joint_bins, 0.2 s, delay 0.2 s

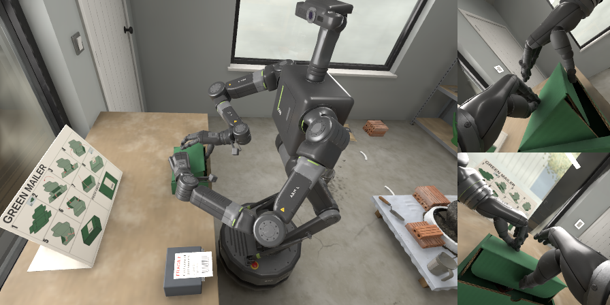R joints 63 18 -101 122 -12 -110 99, 417 -11 935, 56 -4 -83, 83 -6 56, 96, tips 14 -10 123, 21 103 125, 4 104 126, -13 104 122, -28 103 103. L joints 35 33 -45 88 114 -45 -73, 467 21 904, 14 -63 -76, -15 75 -65, 0, tips 13 -46 122, 22 -51 126, 4 -50 126, -13 -47 122, -27 -49 109. Torso joints 332. Base. Camera 405 765 1624, -13 -74 -66, -99 10 9

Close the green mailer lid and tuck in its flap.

128 128 128 128 128 128 128 222 128 128 128 128 128 128 128 128 128 128 128 128 128 128 128 128 128 128 128 128 128 128 1 128 128 128 128 128 128 128 128 128 128 128 128 128 128 128 128 128 128 128
